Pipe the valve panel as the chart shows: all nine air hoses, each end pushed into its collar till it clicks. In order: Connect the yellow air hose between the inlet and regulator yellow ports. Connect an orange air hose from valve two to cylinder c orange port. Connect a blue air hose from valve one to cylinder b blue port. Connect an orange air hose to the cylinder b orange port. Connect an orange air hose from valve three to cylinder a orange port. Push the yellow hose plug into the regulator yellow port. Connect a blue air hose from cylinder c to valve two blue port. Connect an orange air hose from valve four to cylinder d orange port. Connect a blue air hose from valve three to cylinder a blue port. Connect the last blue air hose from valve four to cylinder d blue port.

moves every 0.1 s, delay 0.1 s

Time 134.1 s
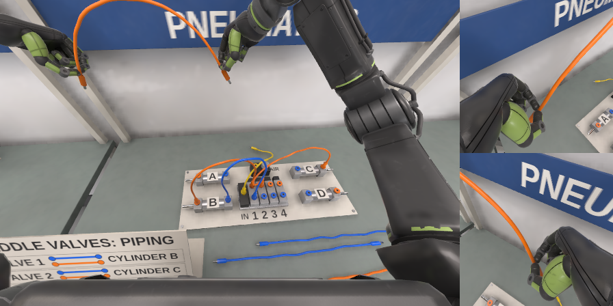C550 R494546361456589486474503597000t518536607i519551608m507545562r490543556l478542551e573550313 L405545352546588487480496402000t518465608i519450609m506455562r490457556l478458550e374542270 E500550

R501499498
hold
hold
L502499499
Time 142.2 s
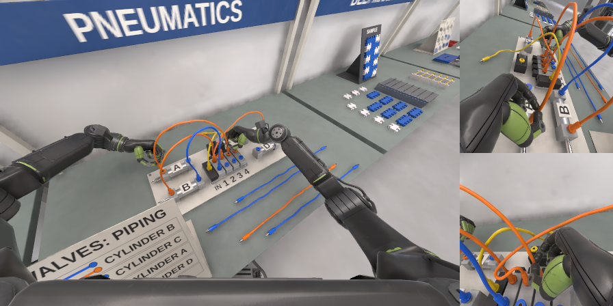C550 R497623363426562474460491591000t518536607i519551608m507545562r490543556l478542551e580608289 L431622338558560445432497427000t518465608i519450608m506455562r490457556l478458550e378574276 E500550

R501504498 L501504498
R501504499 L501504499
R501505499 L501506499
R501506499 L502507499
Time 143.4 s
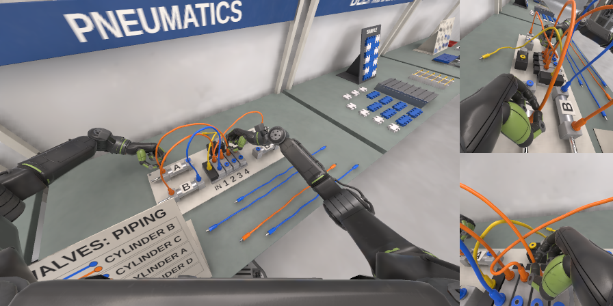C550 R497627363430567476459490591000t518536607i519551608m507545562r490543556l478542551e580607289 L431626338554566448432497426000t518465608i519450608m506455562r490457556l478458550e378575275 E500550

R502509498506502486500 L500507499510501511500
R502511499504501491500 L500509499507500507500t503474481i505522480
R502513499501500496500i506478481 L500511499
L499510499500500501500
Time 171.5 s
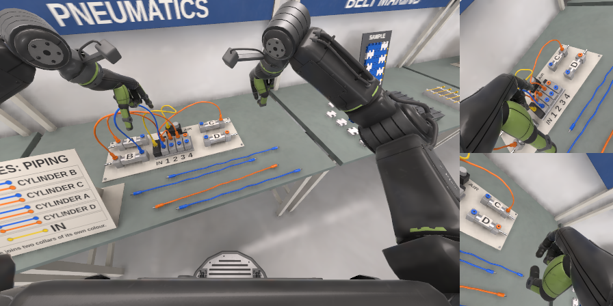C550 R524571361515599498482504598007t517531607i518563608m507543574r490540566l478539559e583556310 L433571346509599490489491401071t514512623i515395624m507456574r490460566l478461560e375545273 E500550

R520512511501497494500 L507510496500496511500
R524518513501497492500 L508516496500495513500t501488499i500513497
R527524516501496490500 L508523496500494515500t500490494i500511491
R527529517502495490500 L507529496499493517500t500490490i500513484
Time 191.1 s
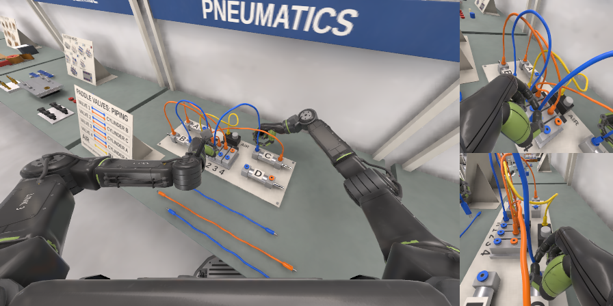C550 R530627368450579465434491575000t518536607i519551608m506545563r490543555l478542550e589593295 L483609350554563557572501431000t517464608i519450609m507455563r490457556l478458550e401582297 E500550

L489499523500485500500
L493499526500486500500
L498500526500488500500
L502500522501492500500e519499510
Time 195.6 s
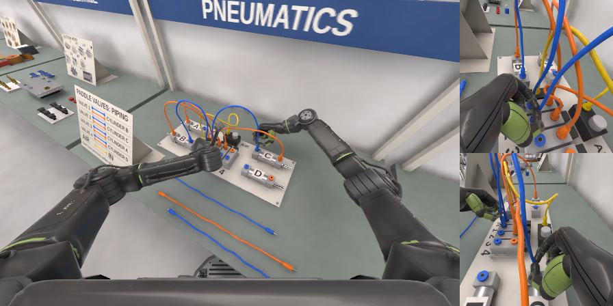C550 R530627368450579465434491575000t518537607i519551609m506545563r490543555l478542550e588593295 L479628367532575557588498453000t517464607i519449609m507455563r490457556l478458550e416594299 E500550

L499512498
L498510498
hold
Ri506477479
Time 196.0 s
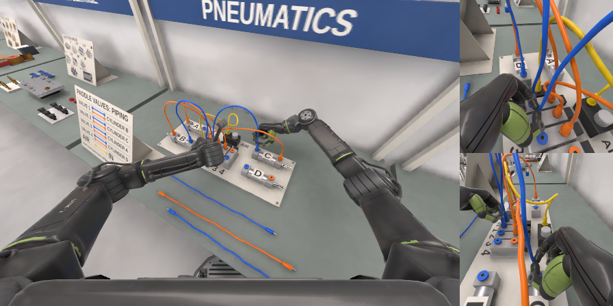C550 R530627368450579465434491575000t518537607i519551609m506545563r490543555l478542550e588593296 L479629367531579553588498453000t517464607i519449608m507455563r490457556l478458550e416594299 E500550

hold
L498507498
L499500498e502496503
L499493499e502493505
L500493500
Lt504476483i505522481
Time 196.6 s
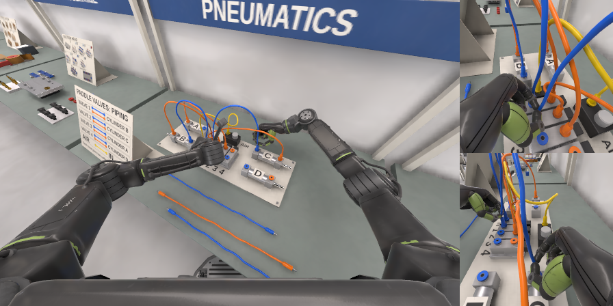C550 R530627368450579465434491575000t518537607i519551609m506545563r490543555l478542550e588593295 L479628367530580552588498453000t517464608i519449609m507455563r490457556l478458550e416592300 E500550

Lt504479486i505519484m500500499
Lt504477484i505521482
Lt504475481i506522479
Ri506477480r500500501 Lt505474481i506523479m500500501
R500496499t502519487i504484486m500500502r500499502l501499502 L499496497t503480486i504516485m500501503r500501502l500501501
R502495501t500506495i501499495m500499505r500499504l501499503 L497494496t502494495i501501494m500503505r500502505l501501503
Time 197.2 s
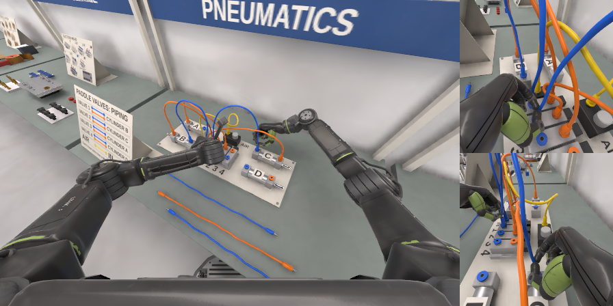C551 R530627368450579465434491575000t518537607i519551609m506545563r490543556l478542551e589593295 L479628366530580552588498452000t517463608i519449609m507455563r490457556l478458551e416592299 E500550

R506493505t499496499i499510499m500497508r500498508l501498507 L495489491t501504499i499490498m500500507r500504507l501502506
R511489509t499494499i499512499m500499509r500499505l500498505 L492482486t501507500i499488499m500500505r500502507
R517483514t499493500i498511500l500499503 L488475479t500508501m500500503r500501505
R521480517t500496500i499505500r500500502l500500502 L486471475t500504500i499495501m500500502r500499503l500500502
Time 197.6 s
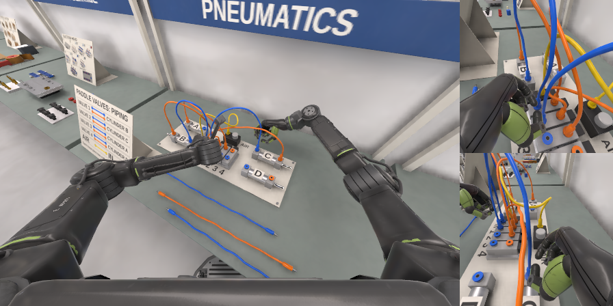C550 R535623372450579465434491575006t517532606i518563607m506543573r490541563l479540557e587589299 L476621361530579553588498452007t518469607i518438608m507456570r490460564l479460556e412591299 E500550

R520467518500500499500t500499500i500500501m500500502l500500502 L486468477499500501500m499500505r500500502l500500502e486487500
R517456514501501498500m500500501r500500502 L486468482498501502500i500501500e487483502
R511453507504504494500t500501500i500499500r500500502 L483468490494505503500t500499500m500500502l500500502
R505457499506507490500r500499501l500499501 L478471498490509505500m500500501
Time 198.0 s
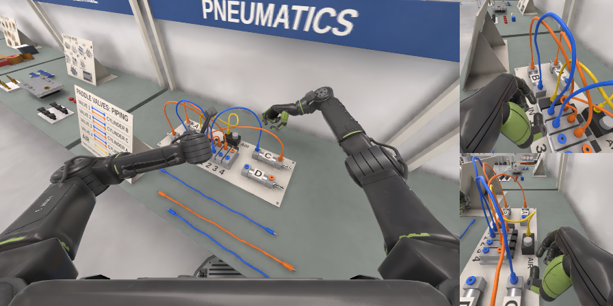C550 R542607379452582468436492576007t517531606i518563608m506543574r490541565l478540559e588579303 L470607354530582549587498450008t518469606i518437608m506456574r490460566l478460558e406584299 E500550

R500465494507508488500r500499501 L476474503488512507500l500501501
R498473493507508488500 L476478506488513508500
R496480493507508488500l501500500e516488493 L476481507488513508500
R496483493506508487500 L476482508489512509500
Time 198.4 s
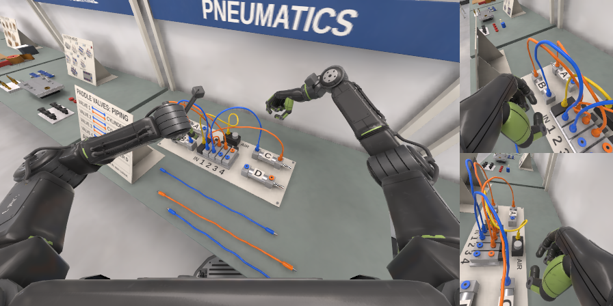C550 R542595377464592482444494583007t517532606i518563608m506543574r490540566l478539559e597575299 L460598356528592528576496435007t518469606i518437608m506457574r490460566l478461560e398574297 E500550

R497485493506508487500 L477482508490512510500l501500500
R497486493506508488500 L478483507490512510500
R497488493505507488500 L479485506491511509500
R497490493504506489500 L482487506492510508500
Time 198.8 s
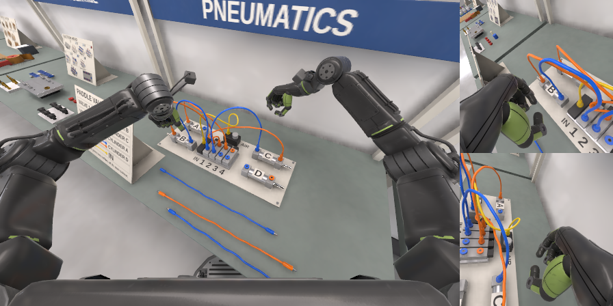C550 R542590375481598493453497588007t517532606i518563608m506543574r490540566l479539559e601570298 L450592358518598509564495424006t518468606i518437608m506457574r490460566l479461560e394567297 E500550

R497492494503505491500 L485490504494508507500
R498494496502503494500 L489492503496506505500
R499496497501502497500 L494495501498503503500
hold
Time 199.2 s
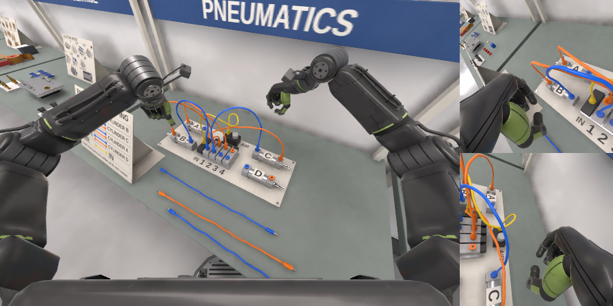C550 R541588374490599497458498591007t517532606i518563608m506543574r490540566l479539559e601567298 L445589360511599501557494418006t518468606i518437608m506457574r490460566l479461560e394563297 E500550

hold
hold
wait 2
R500500499
hold
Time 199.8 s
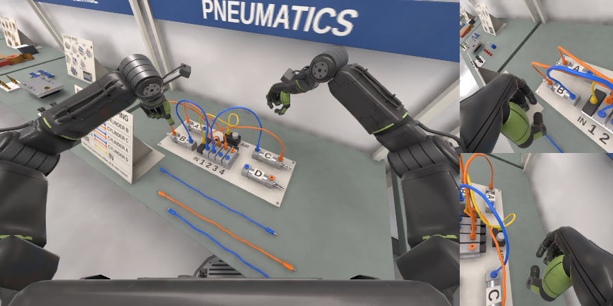C550 R541588374490599497458499591007t517532606i518563608m506543574r490540566l479539559e601567298 L445589360511599501557494418006t518468606i518437608m506457574r490460566l479461560e394563297 E500550

R500500498
hold
hold
hold
B495502496
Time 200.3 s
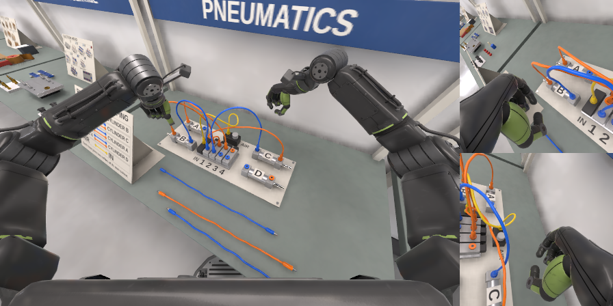C550 R541588374490599497458499591007t517532606i518563608m506543574r490540566l479539559e601567298 L445589360511599501557494418006t518468606i518437608m506457574r490460566l479461560e394563297 E500550

B487507489
B477512481
B468516474
R497496495 B460520467
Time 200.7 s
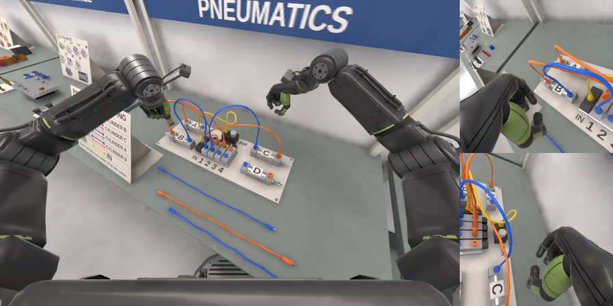C551 R541589373490599497458499591007t517532606i518563608m506543574r490540566l479539559e600567292 L445589358511599501557494418006t518468606i518437608m506457574r490460566l479461560e392563293 E500550

B453524462
B447528457
B443530453
B441532451
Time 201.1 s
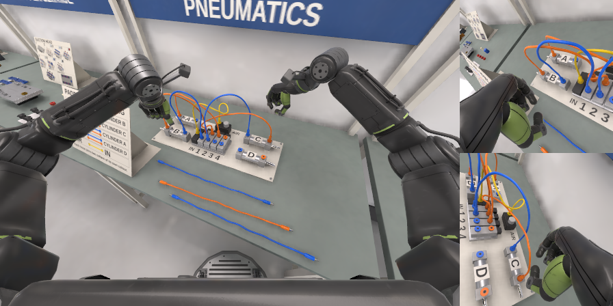C551 R541588374490599497458499591007t517532606i518563608m506543574r490540566l479539559e600567293 L445588359511599501557495418006t518468606i518437608m506457574r490460566l479461560e393563295 E500550

B440533450
B440532450
B442531451
B445530454
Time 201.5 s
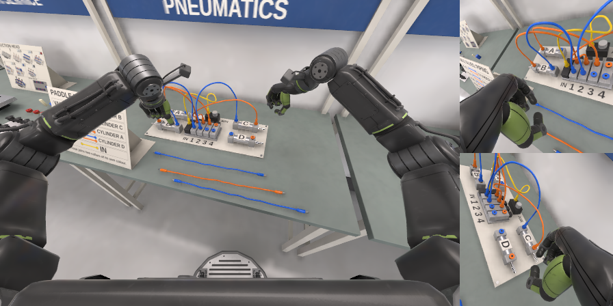C550 R541588374490599497458498591007t517532606i518563608m506543574r490540566l479539559e600567294 L445588360511599501557495418006t518468606i518437608m506457574r490460566l479461560e393563296 E500550

B449527458
B455523463
B462519468
B470515475
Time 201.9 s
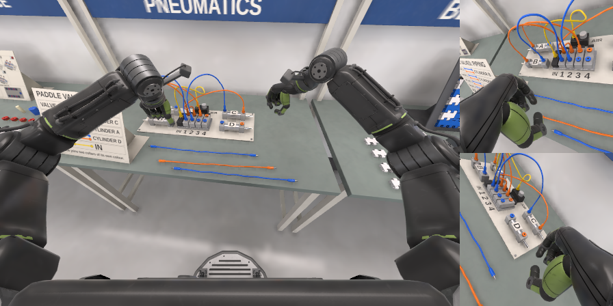C550 R541588375490599497458498591007t517532606i518563608m506543574r490540566l479539559e601568297 L445588360511599501557495418006t518468606i518437608m506457574r490460566l479461560e394563297 E500550

B480511483
B489506491
hold
hold
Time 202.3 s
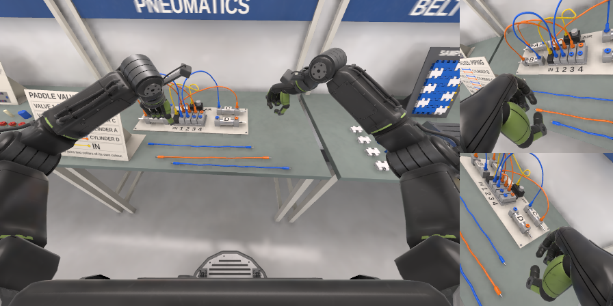C550 R541588375490599497458498591007t517532606i518563608m506543574r490540566l479539559e601568300 L445589361511599501557495418006t518468606i518437608m506457574r490460566l479461560e395563298 E500550

hold
hold
hold
hold
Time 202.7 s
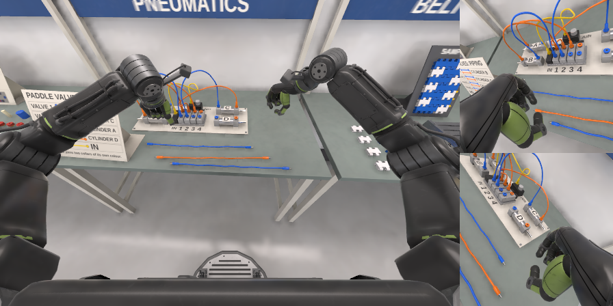C551 R541589374490599497458499591007t517532606i518563608m506543574r490540566l479539559e600567298 L445589360511599501557494418006t518468606i518437608m506457574r490460566l479461560e393563296 E500550

hold
hold
hold
hold
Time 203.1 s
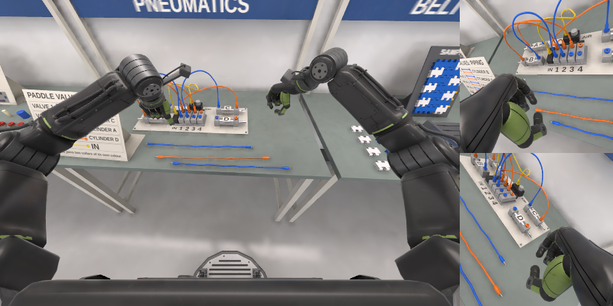C550 R541588374490599497458499591007t517532606i518563608m506543574r490540566l479539559e601567298 L445589360511599501557494418006t518468606i518437608m506457574r490460566l479461560e394563297 E500550

R499500497501501497500 L496500500499502502500
R499502495502503495500 L491502501497505505500
R497505494503505492500 L486506503495508507500
R497510494503506490500 L483509504494510509500
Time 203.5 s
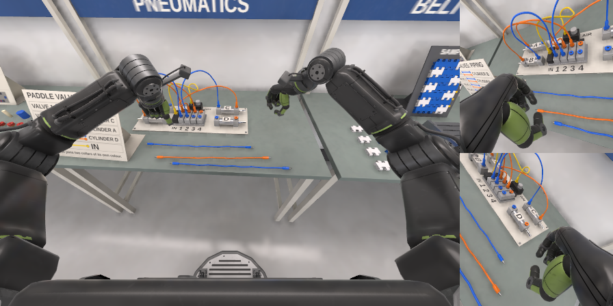C550 R541589373495600499461499592007t517532606i518563608m506543574r490540566l479539559e601567298 L442590360506600497554494416006t518468606i518437608m506457574r490460566l479461560e393563296 E500550

R496513493503506488500 L481513505494511510500
R497516493502507486500 L481516506494512511500
R497518493502507486500 L481518506494513513500
R497520493502507486500 L481520505495513513500
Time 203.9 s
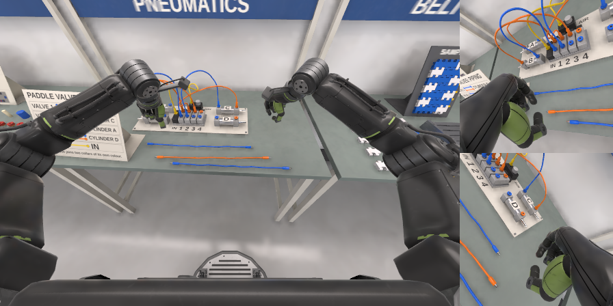C550 R541596371514599502471502596007t517532606i518563608m506543574r490540566l479539559e598568300 L434596363490599488539493408006t518468606i518437608m506457574r490460566l479461560e392563295 E500550

R497523493502507486500 L482523505496513513500
R497526493502508487500 L483525504496513513500
R498529493501508487500 L484529504496513513500
R498532494501508487500 L485532504497513512500
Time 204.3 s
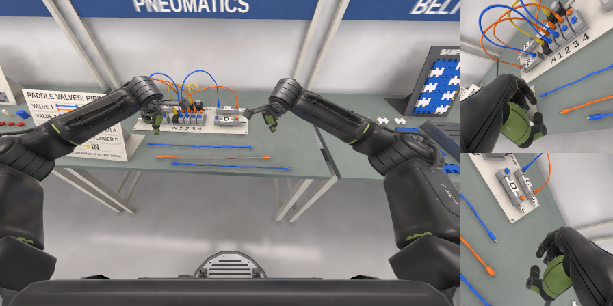C550 R540605369531595502480504598007t517532606i518563608m506543574r490540566l479539559e593570303 L426605365471594485524492403006t518468606i518437608m506457574r490460566l479461560e391565294 E500550

R499537495500508487500e479512508 L487537504498514512500e499509497
R499542495500508487500e477514507 L489541503499514512500
R500543496500507489500 L491542501500512511500
R501540497500505492500 L495540500500509508500
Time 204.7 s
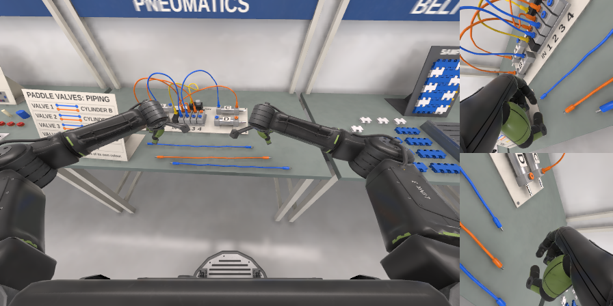C550 R540623367550586497495507600007t517532606i518563608m506543574r490540566l479539559e583577306 L419623367449585490504491400006t518468606i518437608m506457574r490460566l479461560e391570292 E500550

R501533498500504495500 L498532500500506505500
R501524499500502497500 L500523499500504503500
R501512499 L501511499
R502503499500500500500 L501503499
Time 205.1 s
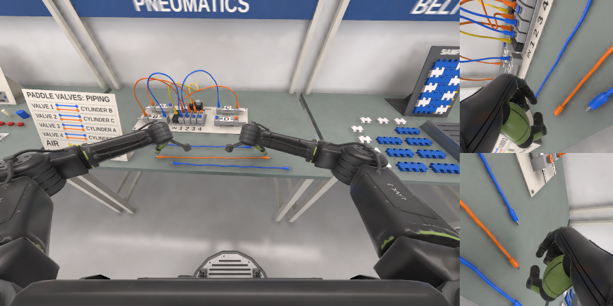C550 R541635366556583494500507600007t517532606i518563608m506543574r490540566l479539559e579582306 L417635368443582494497491400006t518468606i518437608m506457574r490460566l479461560e392575292 E500550

hold
hold
R500499499
hold
R500503499 L500503499
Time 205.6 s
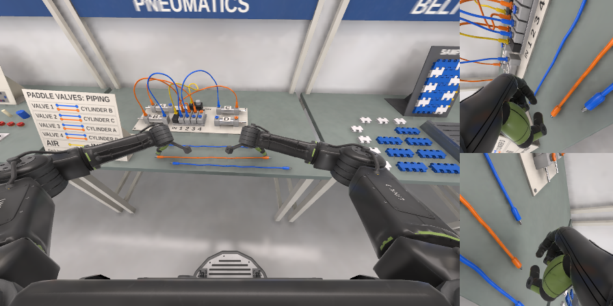C550 R541636366556583493500508600007t517532606i518563608m506543574r490540566l479539559e578583306 L417636368443582494496491400006t518468606i518437608m506457574r490460566l479461560e392575292 E500550

R500511499500501500500 L501511498501499500500
R499520499 L501519498
R499525499 L501525499500499500500
R500525499500501500500e492509498 L500525499e509509504
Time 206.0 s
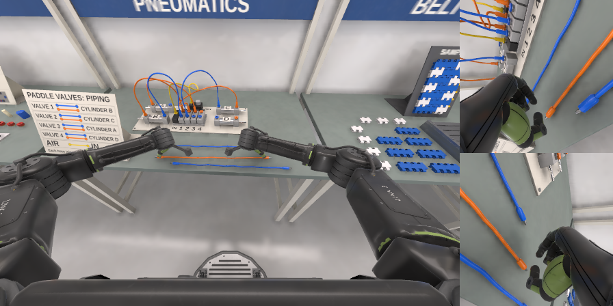C550 R540643366556583493501508600007t517532606i518563608m506543574r490540566l479539559e576586305 L417642368443582494498491400006t518468606i518437608m506457574r490460566l479461560e394579292 E500550

R500522499e492507499 L501521499
R500514499 L501512499
L501506498
hold
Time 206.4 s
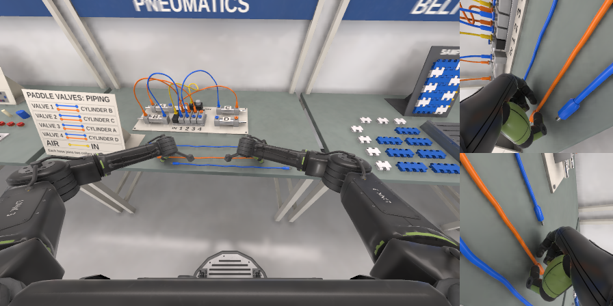C550 R540651367556582492502508600006t517532606i518563607m506543574r490540566l479539559e574589304 L417650368443582494498491400006t518468606i518438608m506457574r490460566l479461560e395581292 E500550

R501500499
hold
Rt500504500i500496500 Lt500495500i501505500
Ri500496501
Rt500504500 L501500498
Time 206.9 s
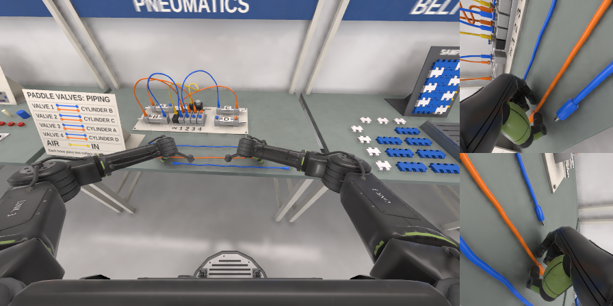C550 R540651367556583492502508600004t517533606i518561607m506543574r490540566l479539559e574589305 L417650368443582494498492400003t518466606i518439608m506457574r490460566l479461560e395581293 E500550

Ri500495500 Li500504501
Ri501495500 Li500504501
Rt500497500i501495500 Lt500504500i500504500
Rt500496500i500495500 Li501505500
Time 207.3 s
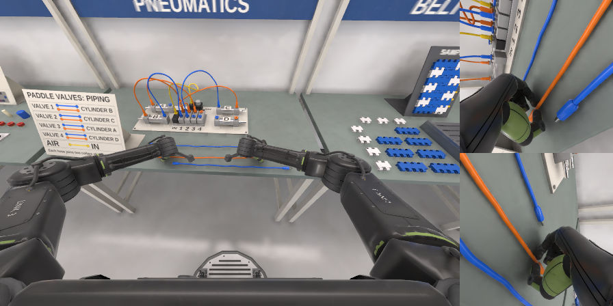C550 R540651367556583492502508600000t517536606i519556608m506543574r490540566l479539559e574589305 L417650368443582494498492400000t518463607i518444608m506457574r490460566l479461560e395581293 E500550

Ri500495500 Li501505500
Ri500495500 Li501505500
Ri501496499 Li501504499
Ri501496499 Li501505499
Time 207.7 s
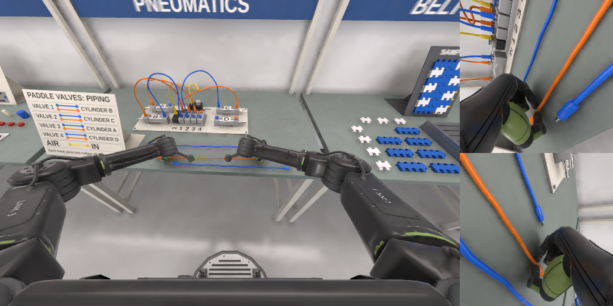C550 R540651367556583492502508600000t517532606i519552608m506543574r490540566l479539559e574589305 L417650368443582494498492400000t518468607i520448608m506457574r490460566l479461560e395581293 E500550

Rt501505498i501496497 Lt500490496i501508495m500500498r500500499l500500499
Rt501515493i502488492m500500497r500500497l500500498 Lt502481490i503515489m500500497r500500497l500500497
Rt502523487i504481485 Lt503474484i504520482m500500497
Rt503524485i505479483m500500497r500500497l501500497 L501501498m500500497r500500497
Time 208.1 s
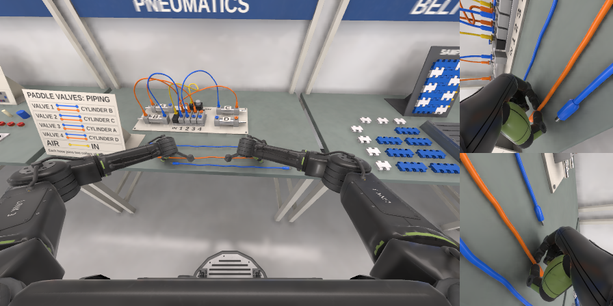C550 R540651367556583492502508600000t518535606i520550607m506543573r490540565l479539558e574589305 L417650368443582494498492400000t518465606i520450607m506456572r490460564l479461558e395581293 E500550

Ri505479482m500500497r500500497l501501497 Lm500500497r500500497l501499497
Rt503524484m500500497r500500497 Lt503476484m500500497
Ri505479482m500500497r500500497l500500498 Li505521482m500500497r500500497
Rm500500497r500500497l500500498 Lt503476484m500500497r500500497l500500498
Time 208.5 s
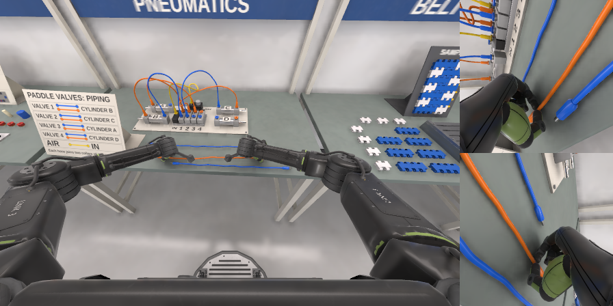C550 R540651367556583492502508600000t518536606i519550608m506543569r490540561l479540555e574589305 L417650368443582494498492400000t518464606i520450607m506456569r490460561l479460555e395581293 E500550

R501500499500500501500i505478481m500500497l500500498 L500499499t503475483m500500497l500500498
R500499499t503524484m500500497r500501497l500501498 L500498499500499500500m500500497r500499498l500500498
R500494499500500502500m500500497l500501498 L501493499500499498500i505522481m500500497r500499498l500499498
R500486499500500505500m500501498 L501486499500500495500t503477484i505521482m500499498
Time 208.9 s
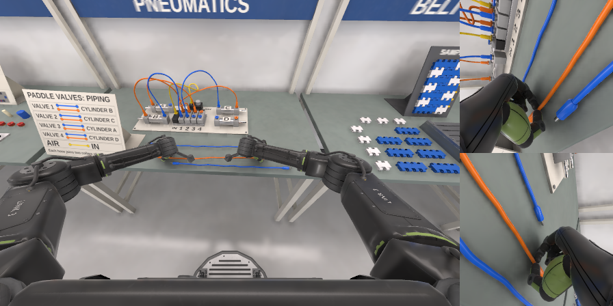C550 R540651367555583492502508600000t518536606i519550608m506543565r490540558l479540552e575588304 L417650368443582494499491400000t518464607i519450608m506456565r490460558l479460552e395581293 E500550

R499476499501501509500t503523485i505479482m500501498r499501499l500501499 L503477499501499492500t502480488i504518486m500499498r500499498
R497469499501501512500t502519488i504482486m500501498r499501499l500501499 L505469498501498489500t501484491i503514489m500499498l500499499
R497464499501501514500t501515492i503486490m500501498r500501498l500501498 L508463499500498485500t501487493i503512491m500499498
R496461500501500516500t501512493i503488491r500501499l500501499e519486498 L509460500500498483500i503513491r499498499
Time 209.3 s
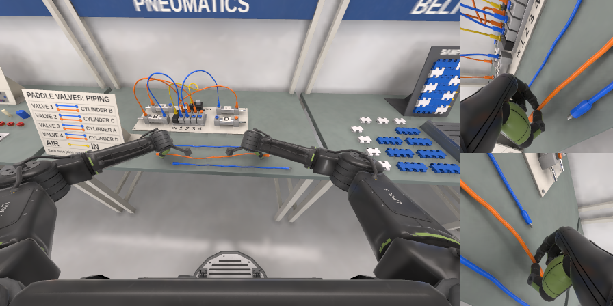C550 R538641367543590493502507600000t518536607i519550608m506545563r490541556l478542551e582585303 L419640368455589494499493400000t518464607i519450609m506455562r490459556l478459551e390576289 E500550

R496460501501500518500r500502499e520486497 L511460500501497482500m500500501
R496460502501500518500t501513493e518488496 L513460500501497482500m500500501
R496462501500500518500m500500501e516490495 L515462501501496482500
R495462502500499518500 L517462502501496482500
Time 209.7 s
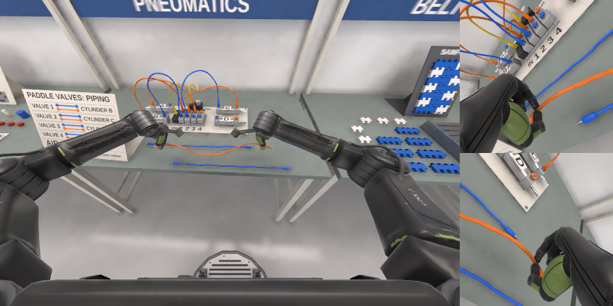C550 R535624368518598495500505600000t518535607i519550608m506545562r490543555l478542550e590579302 L425624368480598494501494400000t518465607i519450609m506455562r490457555l478458550e385570287 E500550

R496464503500498518500 L518464501501495483500
R497466503500498518500 L519465502502495483500
R497467504500498518500 L522467502502494483500e501493503
R497468505500497517500 L525468503502494483500e503494505
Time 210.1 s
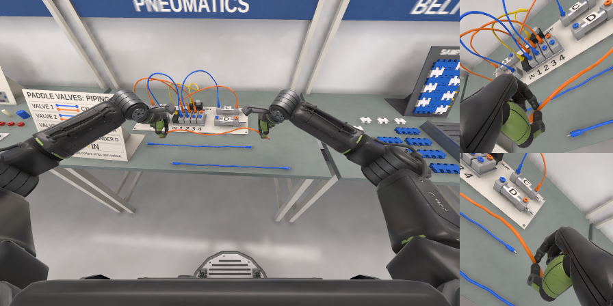C550 R532609369492600495496504600000t518535607i519550608m506545562r490543555l478542550e596577299 L433610370507600496507495400000t518465607i519450609m506455562r490457555l478458550e384568286 E500550

R498470506500496517500 L528469504503493483500e505496507
R499472506500496517500 L529472504503492483500
R499476507499496515500 L529475504503492485500
R500479507499496513500 L529479505503492487500
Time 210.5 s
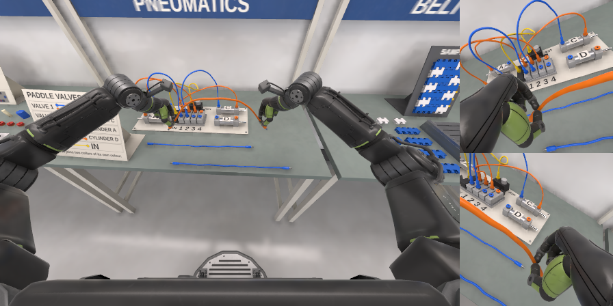C550 R530597372468595494490503599000t518535607i519550608m506545562r490543555l478542550e598576298 L446597372531595502517497402000t518465607i519450609m506455562r490457555l478458550e386566289 E500550

R500483506499496511500 L526484504503493490500
R501488505500496508500 L521488503502494493500
R500492503500497505500 L514492501502496496500
L507496500501498498500
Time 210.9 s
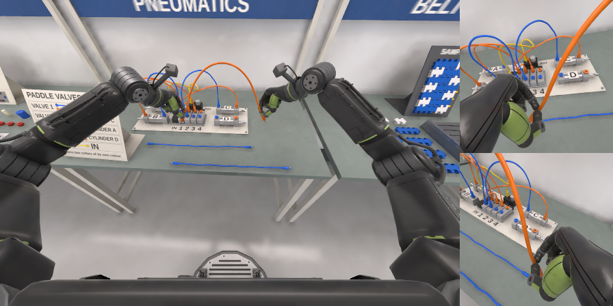C550 R530590375456589491483502599000t518535607i519550608m506545562r490543555l478542550e597576298 L457591374543590509526497404000t518465607i519450609m506455562r490457555l478458550e390567292 E500550

hold
hold
hold
hold
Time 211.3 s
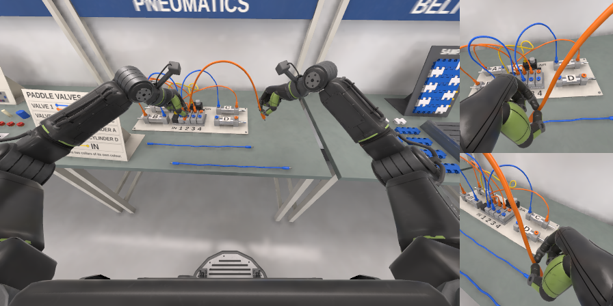C550 R529590375455589490483502599000t518535607i519550608m506545562r490543555l478542550e597576298 L458590375544589510527497404000t518465607i519450609m506455562r490457555l478458550e390567293 E500550

hold
hold
B501500501
B506498504
